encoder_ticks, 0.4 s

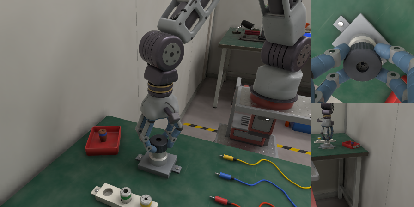R joints 34 34 103 0 43 9, 767 -312 843, 0 0 -100, 72 -69 0, 30, tips 19 -22 146, 18 23 146, -18 23 146, -18 -22 146. Torso joints 336. Base. Camera 1199 -150 1213, -82 -33 -48, -38 93 1
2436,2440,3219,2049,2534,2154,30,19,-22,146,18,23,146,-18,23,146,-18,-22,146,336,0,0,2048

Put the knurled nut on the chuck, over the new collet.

2437,2445,3214,2053,2538,2750,15,18,11,128,21,-24,117,-15,-24,117,-15,24,117,336,0,0,2048
